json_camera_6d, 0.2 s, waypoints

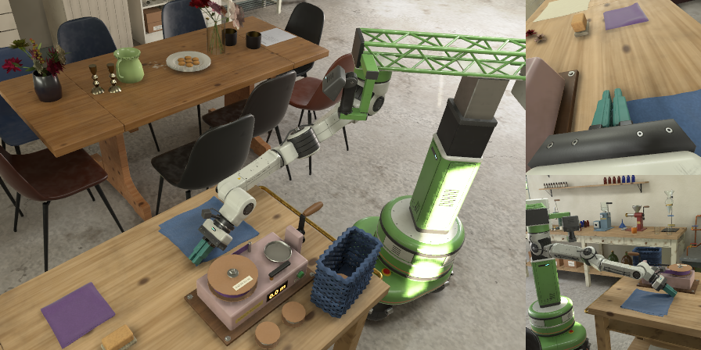R -209 260 1380, -63 77 -10, -68 -49 55, 8. Camera 1966, 5 -78 -63
{"arm": {"position": [-0.209, 0.260, 1.380], "rotation": [-0.370, -0.415, -0.831, -0.682, -0.487, 0.547], "gripper": 0.008}}

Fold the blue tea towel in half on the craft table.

{"arm": {"position": [-0.208, 0.262, 1.380], "rotation": [-0.370, -0.409, -0.834, -0.684, -0.487, 0.543], "gripper": 0.009}}
